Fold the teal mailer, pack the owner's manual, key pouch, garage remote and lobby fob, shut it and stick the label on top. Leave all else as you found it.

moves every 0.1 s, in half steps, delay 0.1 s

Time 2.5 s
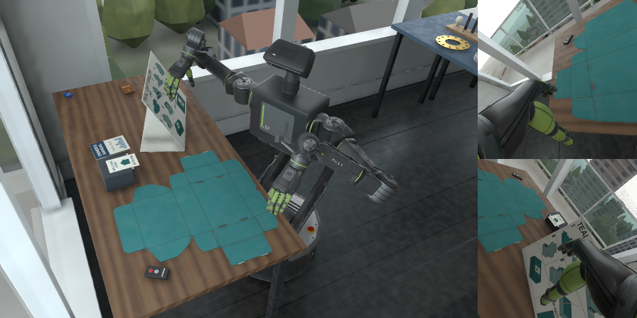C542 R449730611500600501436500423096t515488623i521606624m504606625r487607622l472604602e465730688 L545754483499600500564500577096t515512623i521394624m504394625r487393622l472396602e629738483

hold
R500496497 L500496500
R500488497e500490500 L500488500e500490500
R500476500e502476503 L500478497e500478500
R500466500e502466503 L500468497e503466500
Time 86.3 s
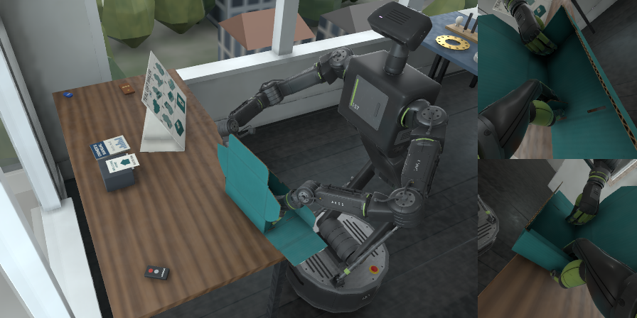C542 R513782529491599493552499414004t515538623i521556625m504558625r488560621l472561609e544729610 L540780480486597483578500437000t515459624i521446625m503447625r488449621l474448609e627709436

R498494504473502524500t502516494i500488496l501498500
R498494501473504524500t503515494i500489496m501493497
R498494501473504524500t502515494i499490496m501494497
R498494501473504524500i499491496r500498499l501496499
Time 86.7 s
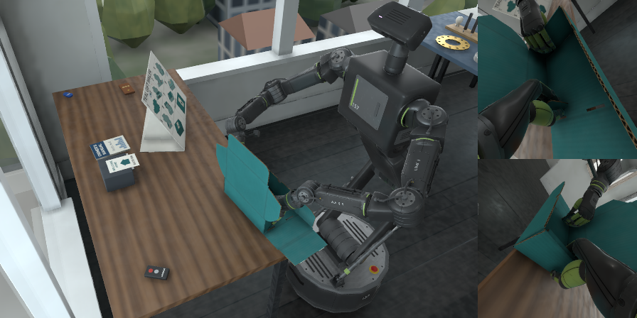C542 R512781529475594476552492415005t515537623i521555625m504558625r487561621l472562610e548733620 L540780481486597483578500437000t515459624i521446625m503447626r488448621l473448609e626709436

R497496502475504523500t502515495i499492497
R500500503480504517500i500493497
R500504503485504511500
R498506501
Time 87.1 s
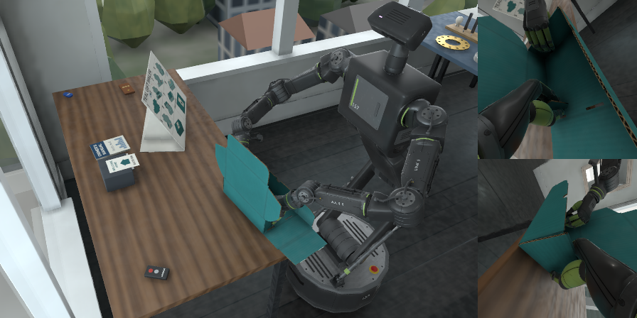C542 R511781528462585463552486416005t514536623i521554625m504558625r487561621l472563610e554737627 L540780481486598483578500437000t515459624i521446625m503447626r488448621l473448609e626709436

R497508500495502504500t503515495i499495498m500495498
R499510498r501498499
R500514500
hold
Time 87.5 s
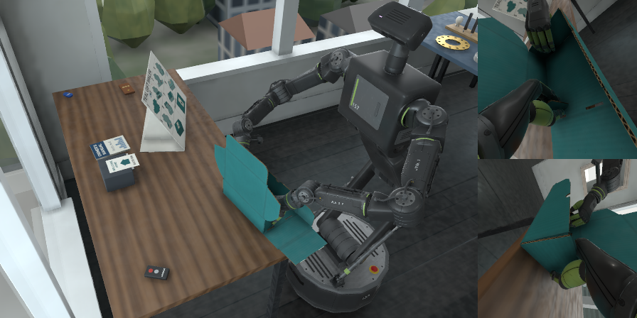C542 R511782528460583461552485416005t514536623i521555625m504558625r487561621l472563610e556738627 L540780481486597483578500437000t515459624i521446625m503447626r487448621l473448609e626709436

R501514502
hold
hold
R500498500500500500500
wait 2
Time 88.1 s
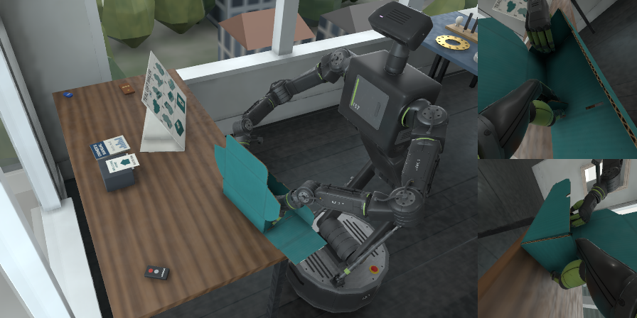C542 R511782528460583462552486416005t514536623i521555625m504558625r488561621l472563610e555738627 L540780481486597483578500437000t515459624i521446625m503447626r487448621l473448609e626709436

Lt500481492l500501500
hold
R503498500500500500500
hold
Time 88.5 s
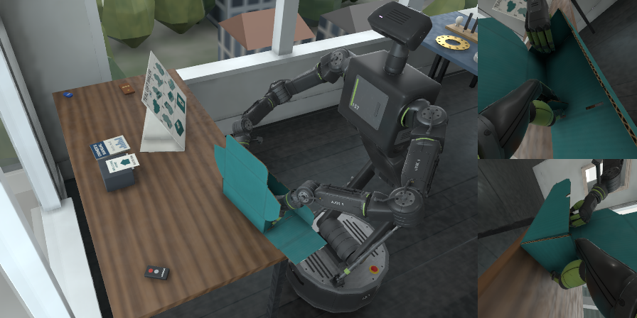C542 R511782528460583462552486416005t514536623i521555625m504558625r488561621l472563610e555738627 L540780481486598483578500437000t515459624i521446625m503447626r488448621l473449609e626709436

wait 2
Rt503512496i500496499m500496498r500499500l502496499 Lt500478490i499513494m501508496l500501500
Rt501505499i500499500m500498499l501499500 L504504499500500500500t501473486i499516492m501510495r501504498
Rt500499500i500501500m500501500r500501500l500501500 Lt501472486i499517492
Rt500497500i500503500m500503500r500503500l500503500 Ll500502499
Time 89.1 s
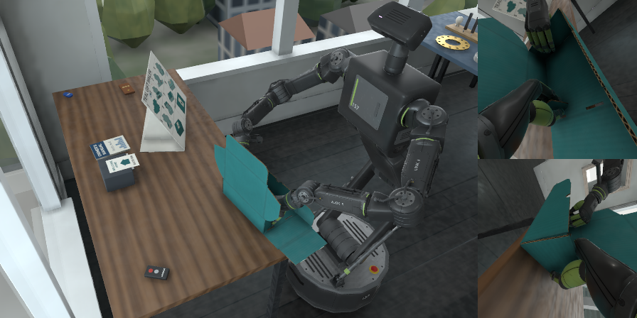C542 R511782528460584462552487416006t514536624i521555625m504558626r488562621l472564610e555738627 L540780481486597483578500437000t515459624i523446625m503447625r488448621l473449609e626709436

Rt500495500i500505500m500505500r500504500 Li495519491
R500498500t501489500i500513500m500511500r500509500l500508499 Lt501470485i491520490r500503499
Rm500509499r500505500 Li493519491l501501500
Rt501494501m500506500r500503500 Lt503470485i499515493l502501500
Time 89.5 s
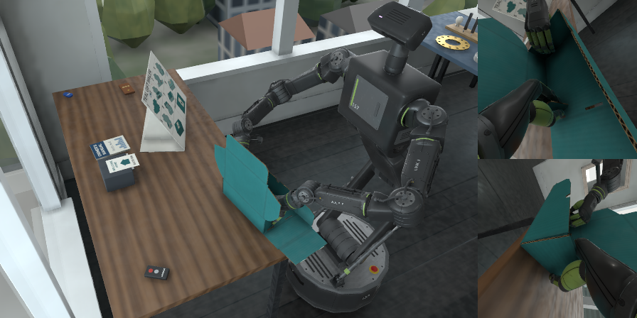C542 R511782528460583462552486416023t515528624i521564625m504566626r488568621l472569609e555738627 L540780481486598483578500437000t514460624i521447625m503448625r488449620l472450609e626709436

Rm500501500l500501500
Li497517491r501504498
R503496500r500501500
R503480500497502500500 Lt503470485i495518490
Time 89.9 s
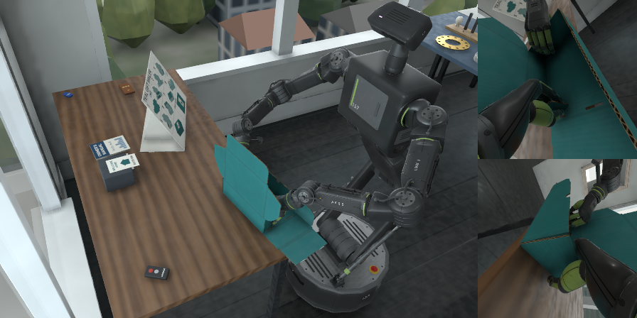C542 R511782528460583462552486416030t515524625i521569625m504569625r488569621l472572609e555738627 L540780481486598483578500437000t515460624i524447625m503448625r488449620l473450609e626709436

R503460500
R503446500502500496500 L503504498i496517491r500503499
R502440499510498490500
R500442497518496484500
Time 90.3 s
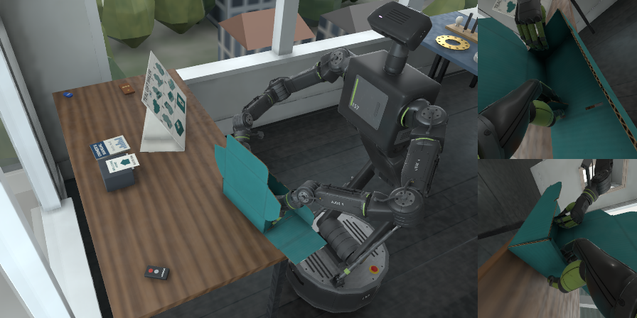C542 R511774528462584463551486415030t515524625i521569625m504569625r488570621l473572609e554736628 L540780481486597483577500437000t515459624i523447625m503448625r488449621l473450609e626709436

R500446497525494480500
R500448497526494478500
R500448497528494477500
R500448497528494477500
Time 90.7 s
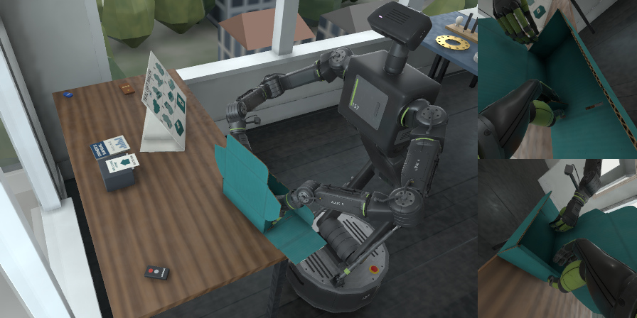C542 R511763529476594477553493415030t515524625i521569625m504569625r488570621l473572609e546728622 L540780481486597483577500437000t515459624i523447625m503448625r488449621l473450609e626709436

R501450494528496477500
R520464473521500482500
R544480445512506486500t500496500i500504501m500505500r500504500l500504500
R554504436506508491500t500484499i500516500m500515500r500513501l500516500 Lt504470485i497517492r501504498l502501499
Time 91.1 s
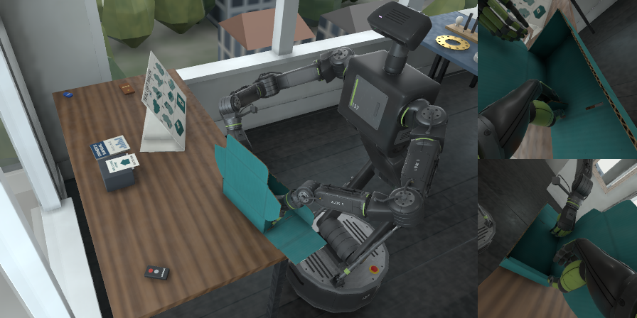C542 R514755525491599494554500416030t515524625i521569625m504569625r488570621l473572609e539720611 L540780481486597483577500437000t515459624i523447625m503448625r488449621l473450609e626709436

R550526436502508496500t500478500i500522500m500522500r500521500l500519499
R539548449502508496500m500516500 Lt505470485i499516493m502510495
R531562460500508497500m500509500r500510499 Li503511496r501503499l500499500
R520570476502506499500i500502500 Li502513495m501509495l499499500
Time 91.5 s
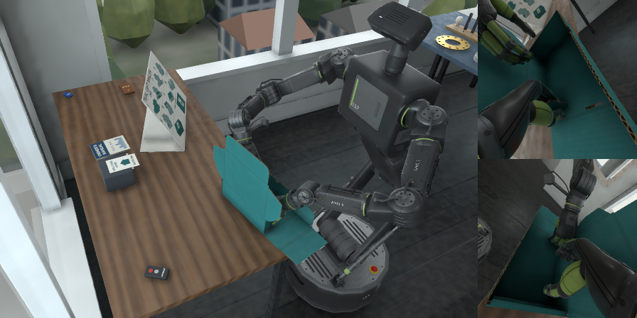C542 R523762513495600498548500412072t515503625i521591625m504590625r488590622l473591608e540724601 L540780480486597483577500437000t516459624i521446625m505448625r488449620l475450609e626709436

R512572486500504500500l500501500 Li497518492m500507497l498499500
R506570495l500501500e514522492 Li499517492
R503566500l500502499 Lt502477489i498514494m500507497r500502499
R501550502500500500500 Lt500490497i497505498m500503499r500501500l499500500
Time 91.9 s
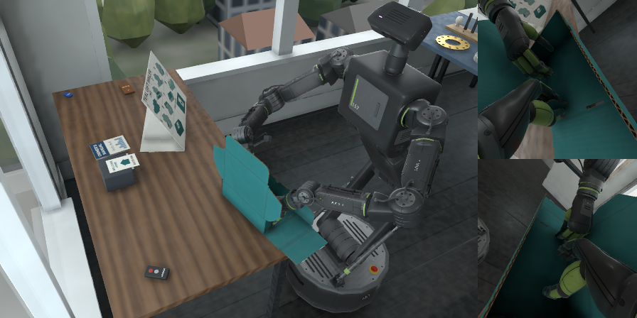C542 R525778510495600498546501411075t515501625i521592625m504591626r488592621l472593608e544730599 L540780480486597483578500437000t516458624i520446625m505447626r489449621l474449609e627709436

R501534502 Lt501501500i502499500m500499500r500499500l500499500
R500524500 Lt501503500i501497500m500497500r500497500l500498500
R501524502l499503499 Lt500504500i500495500m500495500r500496500l500495500
R501526504t499502500m500501500 Lt500514500i500485500m500481501r500487501l499485501
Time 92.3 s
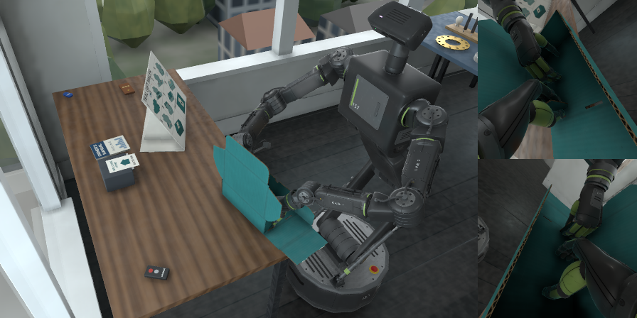C542 R525783510495600498546500411076t516500625i521591625m504591625r488592621l473590609e545732598 L541780480486597483578500437002t516461624i521444625m505445626r488447621l474448608e627709436

Rt499503500 Lt499514500i500485500m500489499r500490500
Rt499504500 Li501484500m499492499r500491500
Ri500502500 L497498500t499504500i501488500r499494500l500493500
Rt499505500m500501500 L497478500
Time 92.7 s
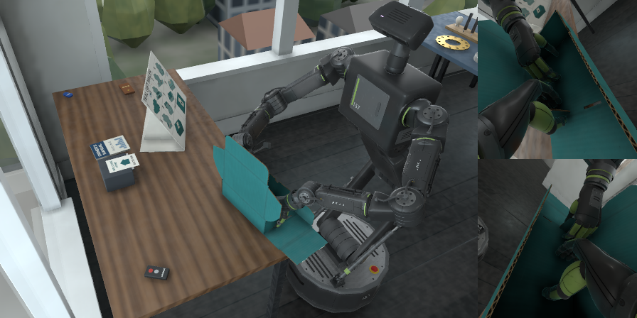C542 R526784510495600497546500411077t516499624i521591625m504591625r488592621l473593608e546732597 L541781481486598483578500437029t515475624i521430624m504432625r488435621l473434610e626709436

Ri499502500 L497452500
Rt498506500i499502500 L497434500i500504501r500499500
Rt498506501 L498426501i500507501r500499500
Rt498506501 L498418501i500507501
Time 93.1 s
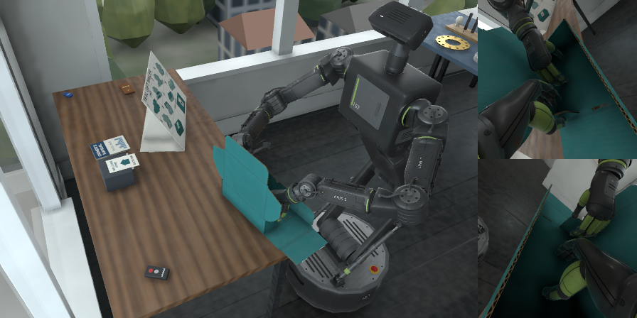C542 R525784510495600497546500411077t516500624i521592625m504592625r488592621l473593608e546732597 L541770481486597483578500437032t515475624i521426625m504432625r487432621l473430609e627705434

R501526504 L500418500t500506500i500498500m500493500r500493500l500493500
Rt498507501 L518438497508494507500t500518500i500484500m500485500r500487501l500482500
Rt497507501 L541466495518486514500t500520500i500481500m500480500r500481500l500481499
Rt497508501 L554482493523482521500r500486500
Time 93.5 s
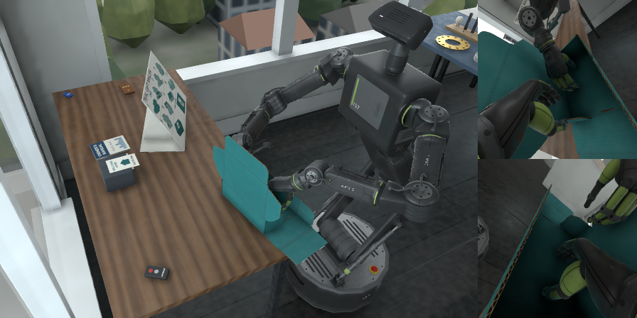C542 R525784510495600498546500411077t516500624i521592625m504592625r488592621l473593608e545732597 L543756480483597486579505439050t515486625i521420626m504422626r487422622l473417610e630699432

Ri499502501 L557484493524482522500r500491499l500495499
L555484494523484521500
Rt497508500 L554486493523484521500
Rt499505501i499500500m500499500 L553496491524488522500
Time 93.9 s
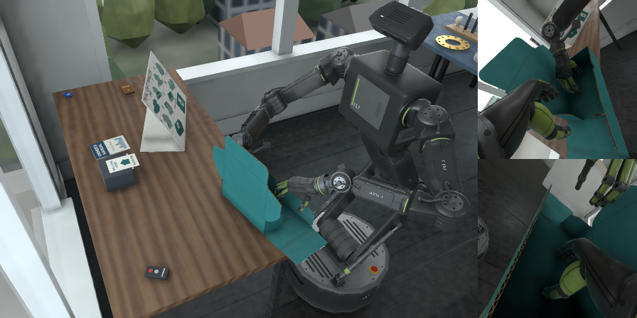C542 R525783510495600497546500411076t516501625i521591626m504592625r488592621l473593608e545732597 L555752480468595499584527453070t515496624i521411626m504411625r487410621l473409609e650702427

Rt499508501i500497500m500498500 L555506490524492522500
Rt500512501i500494500m500497500 L549514489521496522500
Rt500514501m500497500 L543516491520498520500
L537514493519498519500
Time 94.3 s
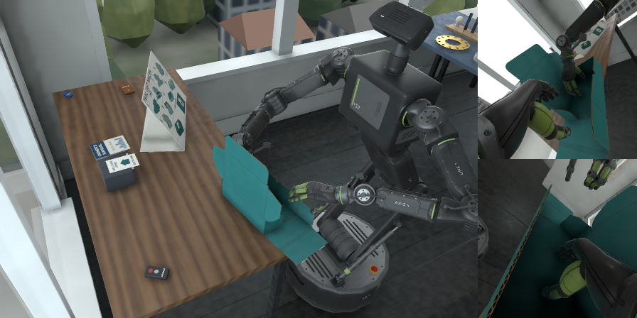C542 R526783510495600497546500411076t516500625i521590626m504590625r488592621l473593608e545732597 L566753478453587511580548464070t515496624i521411626m504411625r487410621l473410609e670705428

Rt500513501 L532512494516498515500
Rt500512500i499496500 L529514496513500511500
Rt499511500 L525514497511500512500
Rt499510500m500501500 L521512495510498510500
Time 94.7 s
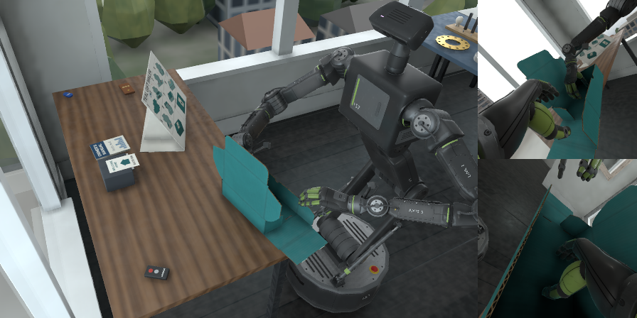C542 R525783510495600497546500411075t516500624i521591626m504589625r488592621l473593608e545732597 L573755477443580521574560470070t515496624i521411626m504411625r487410621l473410609e683710432

Rt499509501i500497501 L514508495
Rt499508501i500498500
Rt500506501i500499500m500501500
Rm500501500
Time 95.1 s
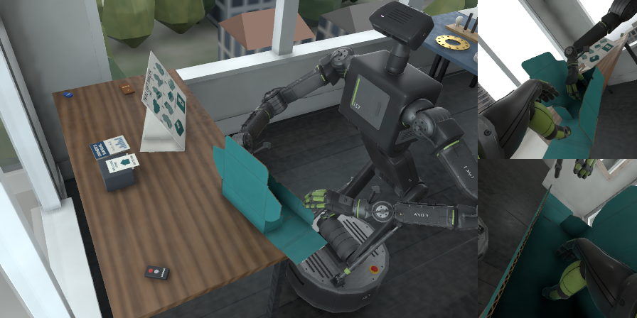C542 R526783510495600497546500411076t516499624i521591625m504590625r488592621l473593608e546732597 L575756476440577523572564473070t515496624i521411626m504411625r487410621l473410609e689714435

Rt499505500
Ri499500500m500502500
Rt499504500 L496500501
hold
hold
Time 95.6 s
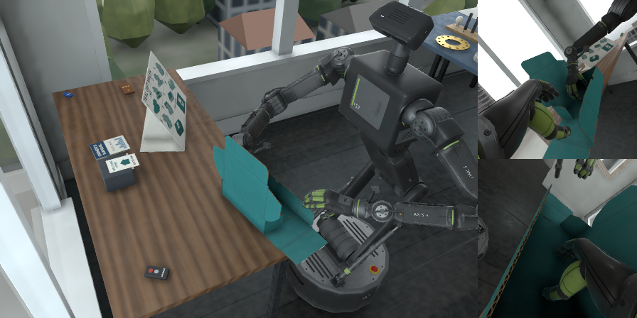C542 R526784510495600497546500411077t516499624i521591625m504591625r488592621l473593608e546732597 L575756476440577523572564473070t515496624i521411626m504411625r487410621l473410609e689714435

L501516519501492504500
Ri500501501 L506534535501482509500
L511542542503478510500
L503542545501478509500
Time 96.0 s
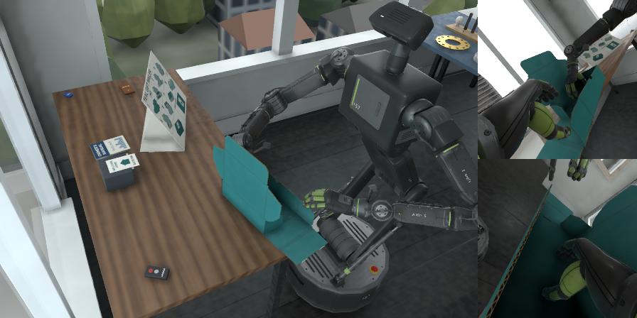C542 R526784510495600497546500411077t516499624i521591625m504591625r488592621l473593608e546732597 L576760480435574518571567480070t515496624i521411626m504411625r487410621l473410609e693723442

Ri500501500 L494540549502482506500
L479534553
L471526541501500502500
L465512503500506500500
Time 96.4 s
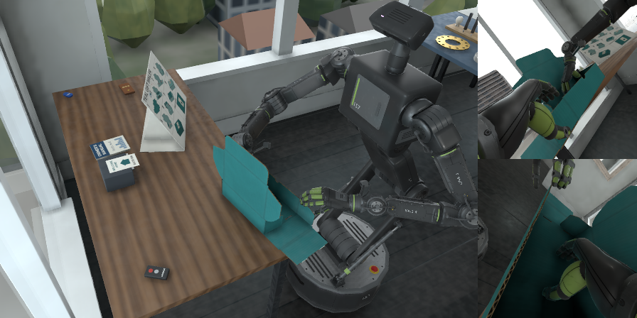C542 R526784510495600497546499411077t515499624i521591625m504591625r488592621l473593608e546732597 L574768490431571512570571487070t515496624i521411626m504411625r487410621l473410609e697742462

L462504468500510500500
L458500456500516500500
L453500463502520499500
L447498474502522499500
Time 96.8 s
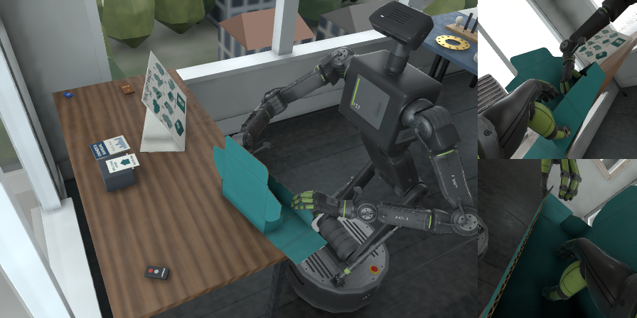C542 R525784510495600497546500411077t516499624i521591625m504591625r488592621l473593608e546732597 L566769486432571519568571481070t515496624i521411626m504411625r487410621l473410609e688741453

L443498487500526500500
L441500501500528500500t498499500
L445500513499530498500
L451498528499530498500
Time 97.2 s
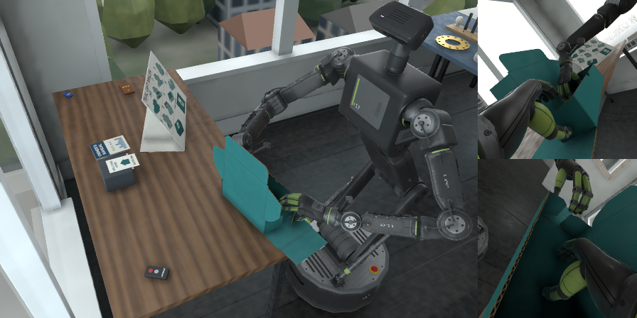C542 R525784510495600497546500411077t516499624i521591625m504591625r488592621l473593608e546732597 L554769485437571532563571469071t516497624i521411626m504411625r487410621l473410609e670732440

L460498537500530500500t498498500
L469498545502530499500
L479498550500528500500t499497501
L490498554500526500500
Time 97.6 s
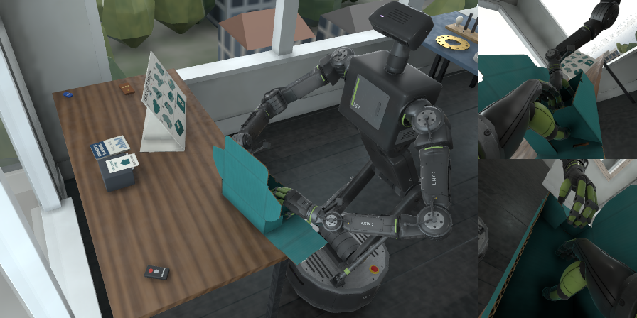C542 R525784510495600497546500411077t516499624i522591625m504591625r488592621l473593608e546732597 L547769493445571545555571455071t514497624i521411626m504411625r487410621l473410609e652725436

L501500556500524500500
L510500555500522500500t501497500
L514500547502520499500
L509500526
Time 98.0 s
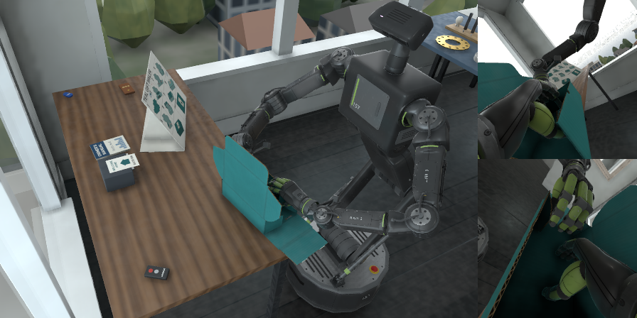C542 R525784510495600497546500411077t516499624i522591625m504591625r488592621l473593608e546732597 L549769505454571553546571446069t513495625i521411626m504411625r487410621l473410609e643724436

L501500509500504500500t502499500
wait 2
Lt502500500
hold
Lt503500500
hold
L500500493500496500500t503500500
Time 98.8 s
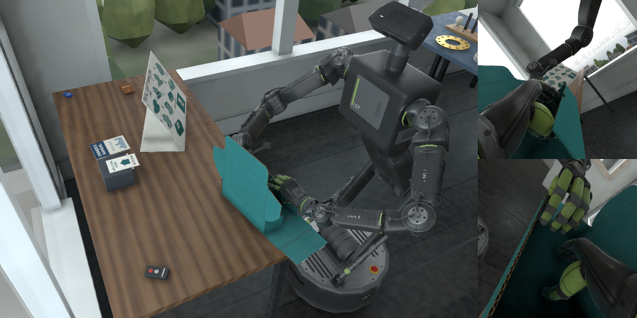C542 R525784510495600497546500411077t516499624i522591625m504591625r488592621l473593608e546732597 L549769507456571555544571445069t514495624i521411626m504411625r487410621l473410609e641723437

L494502468500488500500
L491500440500478500500t502501500
L497498428500474500500
L507494431500472500500
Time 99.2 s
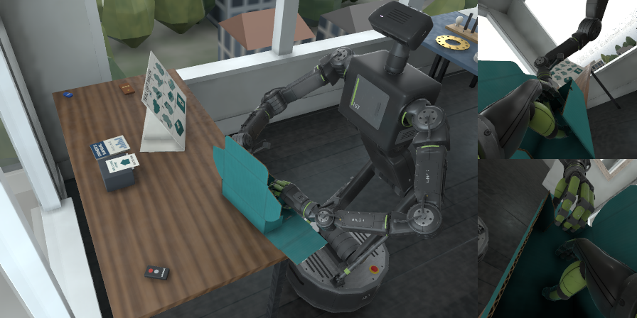C542 R525784510495600497546500411077t516499624i522591625m504591625r488592621l473593608e546732597 L548769499450571550550571450069t517495624i521411626m504411625r487410621l473410609e645724436

L518494437500472500500t499501500
L529492442500470500500
L539490445500468500500t498500500
L547492453500470500500
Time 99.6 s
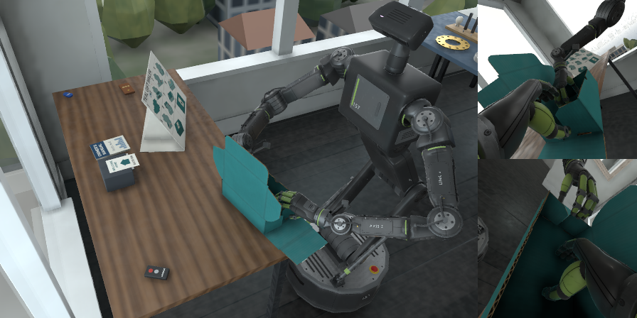C542 R525784510495600497546500411077t516499624i522591625m504591625r488592621l473593608e546732597 L553767485441571538560571462070t516496624i521411626m504411625r487410621l473410609e658724434

L558502470500472500500
L565508484500476500500
L570510491500476500500
L570512491500476500500
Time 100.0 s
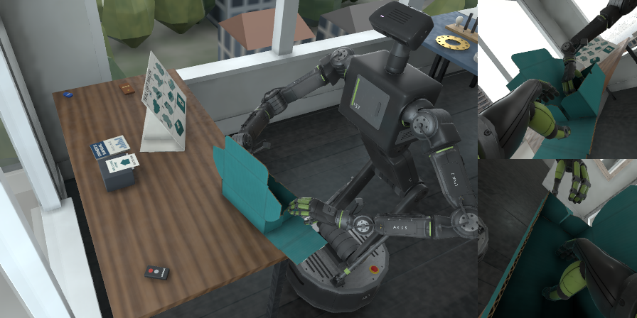C542 R525784510495600497546500411077t516499624i522591625m504591625r488592621l473593608e546732597 L566767478434571526566571474070t515496624i521411626m504411625r487410621l473410609e678727439

L567514490500476500500
L561522488500476500500
L554534486500478500500
L539546486500482503500
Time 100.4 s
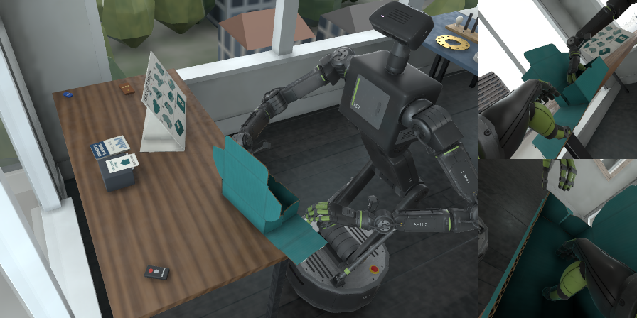C542 R525784510495600497546500411077t516499624i521591625m504591625r488592621l473593608e546732597 L580771475431571514570571486070t515496624i521411626m504411625r487410621l473410609e698732452

L519558486500488503500
L497556482501492502500
L478540477
L464526472500498500500
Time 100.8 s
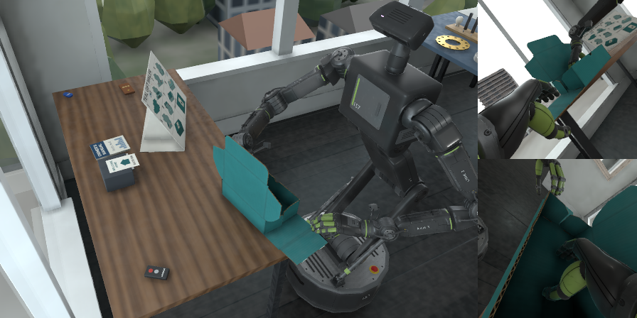C542 R526784510495600497546500411077t515499624i521591625m504591625r488592621l473593608e546732597 L583782471429569508569572492070t515496624i521411626m504411625r487410621l473410609e704738462

L454514467
L462492471
L481462481
L494444495499502498500
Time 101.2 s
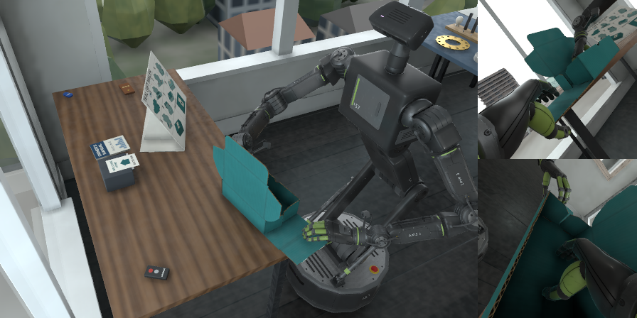C542 R525784510495600497546500411077t516499624i521591625m504591625r488592621l473593608e546732597 L576783465428569508569572493070t515496624i521411626m504411625r487410621l473410609e696740458

L494438502499504498500
L488436504500508500500
L481432509500512500500
L472428516500514500500
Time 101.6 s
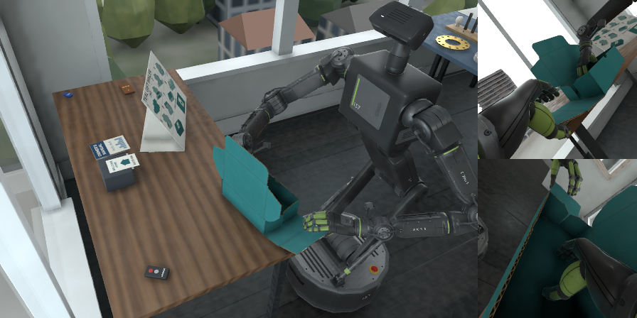C542 R526784510495600497546500411077t516499624i521591625m504591625r488592621l473593608e546732597 L575769465429570510569572489070t516496624i521411626m504411625r487410621l473410609e697734452

L465426523502514499500
L459430532500516497500
L453436541499518498500
L451446548500518500500t499498500
